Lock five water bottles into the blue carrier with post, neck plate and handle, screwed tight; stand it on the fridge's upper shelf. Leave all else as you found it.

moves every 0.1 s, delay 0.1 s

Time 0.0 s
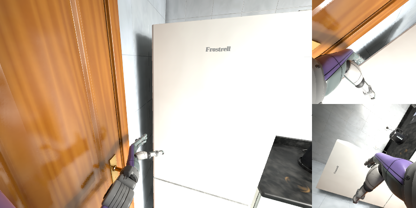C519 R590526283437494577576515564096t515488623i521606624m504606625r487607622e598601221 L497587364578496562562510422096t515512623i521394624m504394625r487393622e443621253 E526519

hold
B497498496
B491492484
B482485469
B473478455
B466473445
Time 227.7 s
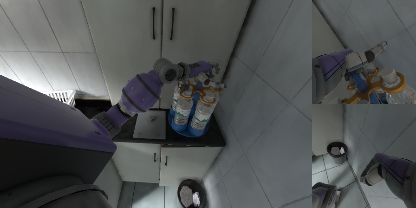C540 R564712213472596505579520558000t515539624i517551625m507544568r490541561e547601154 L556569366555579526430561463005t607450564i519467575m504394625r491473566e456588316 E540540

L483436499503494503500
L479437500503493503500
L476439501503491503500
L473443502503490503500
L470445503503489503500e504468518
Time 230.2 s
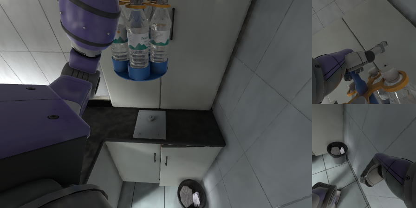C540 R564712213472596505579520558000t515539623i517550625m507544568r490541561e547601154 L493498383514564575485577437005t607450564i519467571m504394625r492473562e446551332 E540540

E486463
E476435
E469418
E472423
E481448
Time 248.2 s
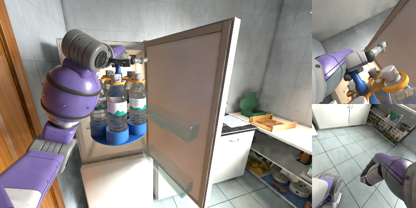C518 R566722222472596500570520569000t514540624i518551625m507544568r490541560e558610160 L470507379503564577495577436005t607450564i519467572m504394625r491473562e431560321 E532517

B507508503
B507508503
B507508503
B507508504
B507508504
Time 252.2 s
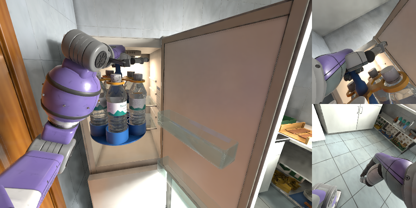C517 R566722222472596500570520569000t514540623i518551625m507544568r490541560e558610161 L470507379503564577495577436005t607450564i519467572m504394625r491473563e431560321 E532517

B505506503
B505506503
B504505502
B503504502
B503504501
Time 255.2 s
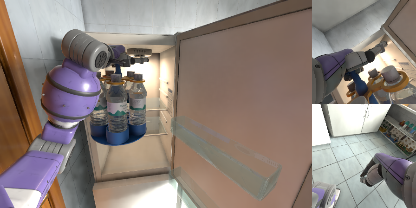C517 R566721222472596500570520569000t515540623i518551625m507544568r490541560e558610161 L470507379503564577495577436005t607450564i519467572m504394625r491473563e431560322 E532517

B505506503
B505506503
B505505502
B504504502
B503503501
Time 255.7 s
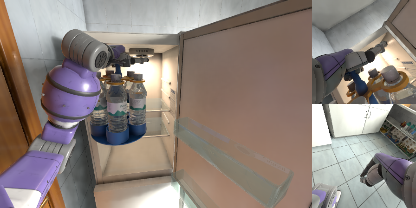C518 R566721222472596500570520569000t515540623i518551625m507544568r490541560e558610161 L470507379503564577495577436005t607450564i519467572m504394625r491473563e431560321 E532517

B502503501
B502502501
hold
hold
B500501500
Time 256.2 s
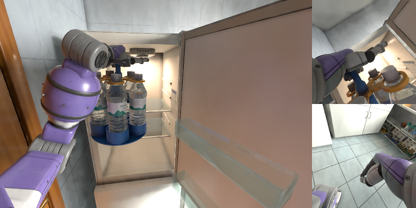C518 R566721222472596500570520569000t515540623i518551625m507544568r490541560e558610161 L470507379503564577495577436005t607450564i519467572m504394625r491473563e431560321 E532517

B501502501
B502503501
B503503501
B503503501
B504504502
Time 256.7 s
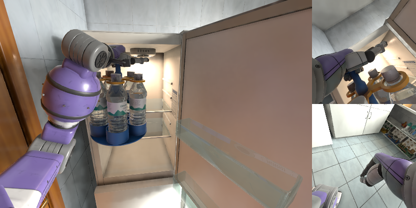C518 R566721222472596500570520569000t515540623i518551625m507544568r490541560e558610161 L470507379503564577495577436005t607450564i519467572m504394625r491473562e430560321 E532517

B504505502
B505506503
B505506503
B506507503
B506507503
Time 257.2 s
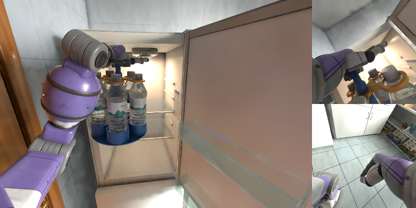C518 R566721222472596500570520569000t515540623i518551625m507544568r490541560e558610160 L470507379503564577495577436005t607450564i519467571m504394625r491473563e431560321 E532517

B507508503
B507508503
B507508503
B507508504
B507508504
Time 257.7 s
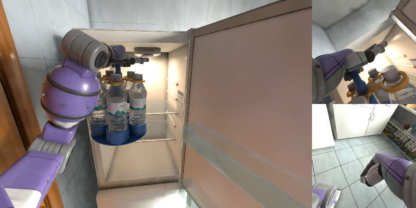C518 R566722222472596500570520569000t515540623i518551625m507544568r490541560e558610161 L470507379503564577495577436005t607450564i519467572m504394625r491473563e430560322 E532517

B506508503
B506507503
B507507503
B507507503
B506507503
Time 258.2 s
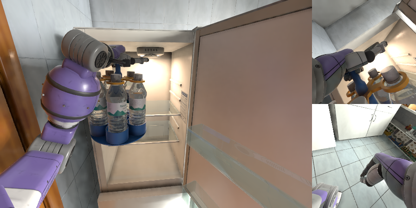C517 R566722222472596500570520569000t515540623i518551625m507544568r490541560e558610161 L470507379503564577495577436005t607450564i519467572m504394625r491473563e431560321 E532517

B505507503
B505506503
B504505502
B504504502
B503503502
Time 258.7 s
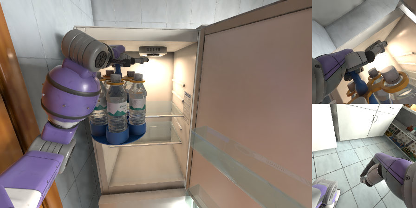C518 R566721222472596500570520569000t515540623i518551625m507544568r490541560e558610161 L470507379503564577495577436005t607450564i519467572m504394625r491473563e431560321 E532517

B502503501
B502502500
hold
B501501501
hold
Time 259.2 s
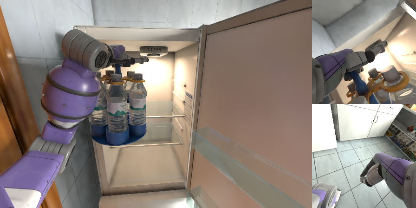C518 R566721222472596500570520569000t515540623i518551625m507544568r490541560e558610161 L470507379503564577495577436005t607450564i519467572m504394625r491473563e431560321 E532517

B502502501
B503504501
B504505502
B505505503
B505506503
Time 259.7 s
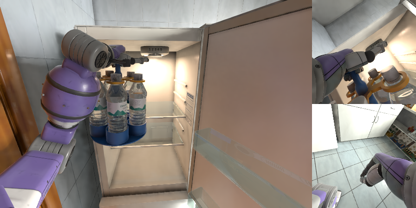C518 R566721222472596500570520569000t515540623i518551625m507544568r490541560e558610161 L470507379503564577495577436005t607450564i519467571m504394625r491473562e431560322 E532517

B506507503
B507508503
B507508503
B506507503
B505507503
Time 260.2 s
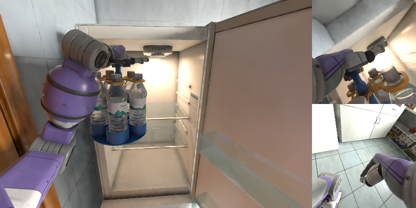C518 R566721222472596500570520569000t515540623i518551625m507544568r490541560e558610160 L470507379503564577495577436005t607450564i519467572m504394625r491473563e431560321 E532517

B505506503
B505505502
B504504502
B503503501
hold
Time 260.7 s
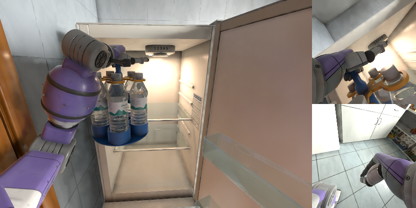C518 R566722222472596500570520569000t515540623i518551625m507544568r490541560e558610161 L470507379503564577495577436005t607450564i519467571m504394625r491473563e430560321 E532517

hold
hold
L509498497498500500500
L518498499496500500500
L523496500491500502500
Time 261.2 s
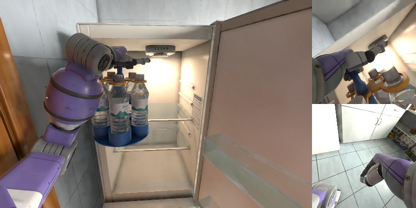C517 R566722222472596500570520569000t515540623i518551625m507544568r490541560e558610161 L472509380504563577497577437005t607450564i519467571m504394625r491473562e431561322 E532517

L522487500491500503500
L517488508492500503500
L510488518493500502500
L503488526
L498487530
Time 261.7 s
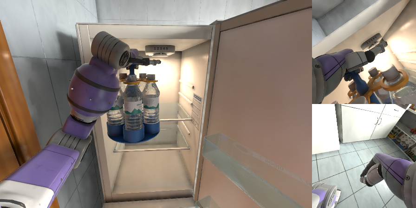C517 R566722222472596500570520569000t515540623i518551625m507544568r490541560e557610161 L481510388503570572496572431005t607450564i519467571m504394625r491473564e440558326 E532517

L496487531
Rt500503499 L495486531
L496485531498501502500
L498485530
L500485528
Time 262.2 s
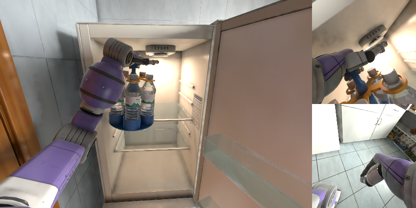C518 R566721222472596500570520569000t514540623i518551625m507544568r490541560e558610161 L478510410503570571496572430005t607450564i519467574m504394625r491473565e446554327 E532517

L500484528
L499483528
L498483528499500502500
L498483528
L498483528
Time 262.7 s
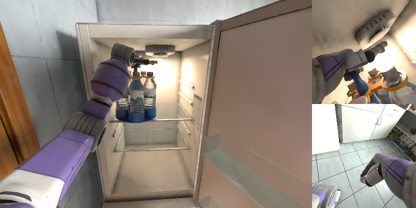C518 R566721222472596500570520569000t514540623i518551625m507544568r490541560e558610161 L477510431503570572496572430005t607450564i519467573m504394625r491473564e454545329 E532517

L499481524
L501480519
L503480511
L503481505
L503483496
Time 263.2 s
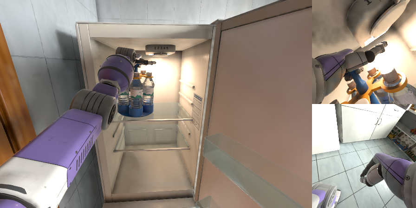C518 R566721222472596500570520569000t514540623i518551625m507544568r490541560e558610160 L475510445503570572496572430005t607450564i519467574m504394625r491473565e461531328 E532517

L504485489
L503489488
L502493489
L502494490
L502493491
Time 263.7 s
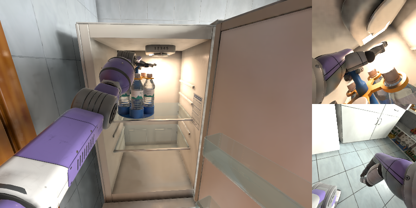C518 R566721222472596500570520569000t514540623i518551625m507544568r490541560e558610161 L476513446503569572496572431005t607450564i519467573m504394625r491473564e462532328 E532517

L502494492
L502496493
L502496494
L502498494
L502501496
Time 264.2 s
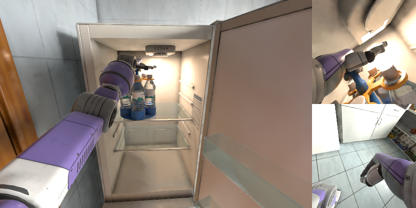C517 R566722222472596500570520569000t514540623i518551625m507544568r490541560e558610161 L476515447504569572496573431005t607450564i519466571m504394625r491472563e461533329 E532517

L501503497
L502503497
hold
hold
hold
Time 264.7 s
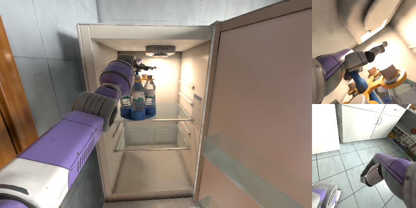C517 R566722222472596500570520569000t514540623i518551625m507544568r490541560e558610162 L476516447503570572495572430006t607450564i519465570m504394625r491471562e462533329 E532517

Lt503510500i500501505m500486496r500500508
Li501500506m500485496r500499509
Lt503508499i502498509m500486495r499499510
Li502497509m500491497r498498510
Li501496509m500493498r498497510
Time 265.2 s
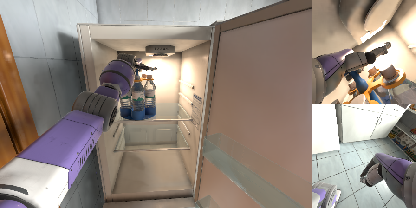C517 R566722222472596500570520569000t514540623i518551625m507544568r490541560e558610162 L476515446503570572495572430024t611460564i521464580m504377620r490471573e462533330 E532517

Li500495509r499496510
L500505501i500495509m500496499r500496510
Li500494509m500496499r500495510
Li500493509r500494510
Li500492508r500493509
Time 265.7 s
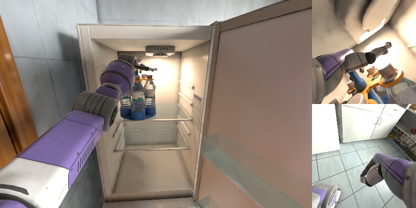C517 R566722222472596500570520569000t514540623i518551625m507544568r490541560e558610162 L476516446502571571495571429032t611460564i521457593m504369619r489465588e462532329 E532517

Li500492508r500493509
Li500491507r500492509
Li500490507r500491508
Li500490506r500491508
L499498499i500489506r500490507
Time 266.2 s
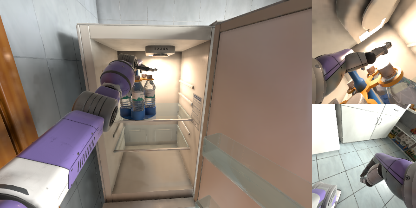C517 R566722222472596500570520569000t514540623i518551625m507544568r490541560e558610162 L476516446502571571495571429039t611460564i521443606m504369618r489452602e462532330 E532517

L499497499i500489505r500489507
L499498500i500488504r500489506
Li500488504r500488505
Li501487503r499488505
Li501487502r499487504
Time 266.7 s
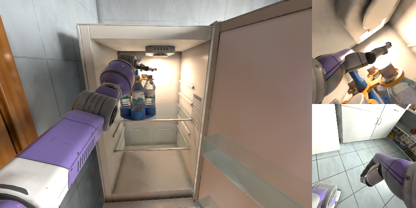C517 R566722222472596500570520569000t514540623i518551625m507544568r490541560e558610162 L476516446502571570495570429049t611460564i521424614m504369618r489435613e462532329 E532517

L500497499i501488502r499487503
L500494499i500492501r500486502
L500492500i500494501r500486501
L500491500i500495501r499486500
L500491500r499486499
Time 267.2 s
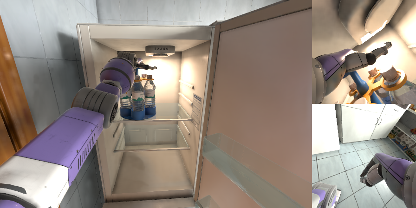C517 R566722222472596501570520569000t514540623i518551625m507544568r490541560e558610162 L476513446502571571495571429057t611460563i522408616m504369618r488411617e463528329 E532517

L500492499i500496501r499486499
L500494499i500496501r499489499
L499496500r500492500
Li500497501r500494500
Li500497501r500495500
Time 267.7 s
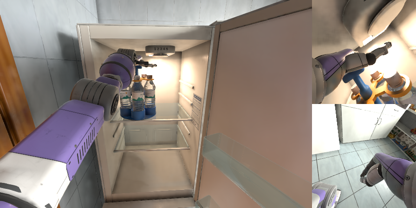C517 R566722222472596501570520569000t514540623i518551625m507544568r490541560e558610162 L476511446502571571495571429059t611460563i522403618m504369618r486395616e464524328 E532517

L500499500i500496501r500495500
Li500496501r500495500
Li500496500r500495500
L500499500i500496500r499495499
Li500496500r499495499
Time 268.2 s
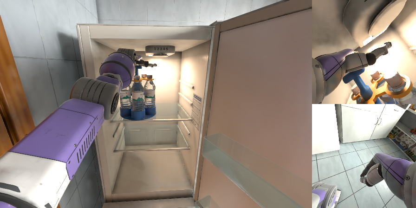C517 R566722223472596501570520569000t514540623i518551625m507544568r490541560e558610162 L476511446502571571495571429063t611460563i522396619m504369618r486386616e464523327 E532517

Li500496500r499495499
Ri500497499 Li500496500r500496499
L500499500i500496500r500496499
Li501496500r500496499
Li501496499r500496499
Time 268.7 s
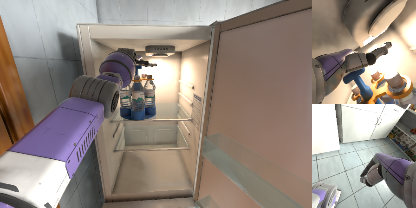C517 R566722223472596501570520569000t514540623i518551625m507544568r490541560e558610162 L476510446502571571495571429067t611460563i523389619m504369618r485378614e465522327 E532517

L500499498i500495499r500496499
L501499492i500495499r500496499
L500501486i500496499r500497499
L501501477i500495498
L502500468i500495498e476538503
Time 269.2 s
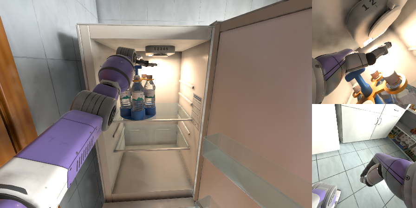C517 R566722222472596501570520569000t514540623i518551625m507544568r490541560e558610162 L476510442502571571495571429070t611460563i523382618m504369618r485373613e461532329 E532517

L503500460i500495498e474533500
L503500450i501495497
L504501444
L504500440
L504500438
